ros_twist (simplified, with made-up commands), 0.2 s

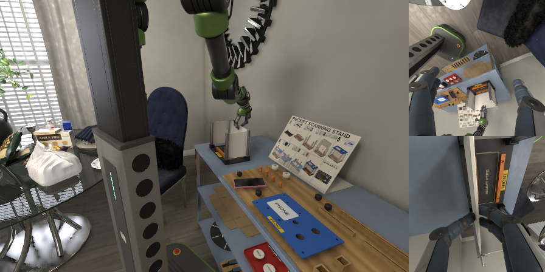R 662 65 187, -3 29 -96, -90 41 15, 1, tips 0 -10 145, 12 8 146, -12 8 146. L 241 562 392, 16 -29 -94, 88 48 0, 126, tips 0 75 145, 12 -74 147, -12 -74 147. Base. Camera -368 -670 582, 65 67 -34, 71 -70 -2

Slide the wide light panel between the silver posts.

right_twist: {linear: {x: 0.000, y: 0.000, z: 0.000}, angular: {x: 0.00, y: 0.00, z: 0.00}}
right_gripper: {position: 0.007}
right_thumb: {thumb_x: 0.000, thumb_y: -0.015, thumb_z: 0.002}
right_index: {index_x: 0.000, index_y: 0.021, index_z: 0.003}
right_middle: {middle_x: 0.000, middle_y: 0.020, middle_z: 0.002}
left_twist: {linear: {x: 0.000, y: 0.000, z: 0.000}, angular: {x: 0.00, y: 0.00, z: 0.00}}
left_gripper: {position: 0.126}
left_thumb: {thumb_x: 0.000, thumb_y: 0.000, thumb_z: 0.000}
left_index: {index_x: 0.000, index_y: 0.000, index_z: 0.000}
left_middle: {middle_x: 0.000, middle_y: 0.000, middle_z: 0.000}
cmd_vel: {linear: {x: 0.000, y: 0.000}, angular: {z: 0.00}}
